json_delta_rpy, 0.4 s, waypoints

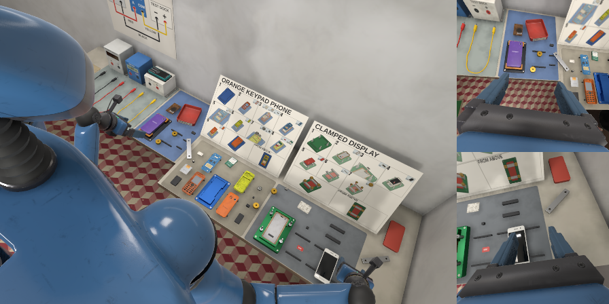R 471 -609 896, 66 -1 -75, -1 -100 0, 63. L 452 329 988, 64 -7 -77, -11 -99 0, 94. Base. Camera -23 -342 1879, 54 27 -80, 54 -84 8

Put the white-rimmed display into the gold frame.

{"right": {"position": {"x": -2.6, "y": 44.3, "z": -30.5}, "rotation": {"roll": 0.5, "pitch": 0.2, "yaw": 0.5}, "grip": 0.71}, "left": {"position": {"x": 0.0, "y": -0.5, "z": 0.2}}, "base": {"forward": 0.0, "left": -0.2, "turn_left": 0.0}}
